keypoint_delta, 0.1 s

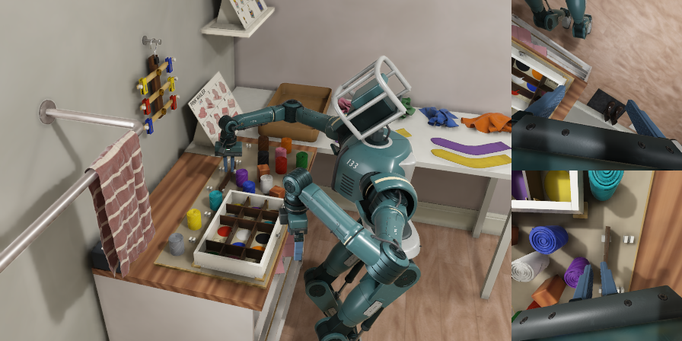R -108 1099 1723, 0 100 0, -100 0 1, 15. L 114 919 1055, 1 100 1, 9 1 -100, 110. Base. Camera 1210, 0 54 84, 100 0 0

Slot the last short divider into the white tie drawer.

R489503520500501496501501506 L500500500
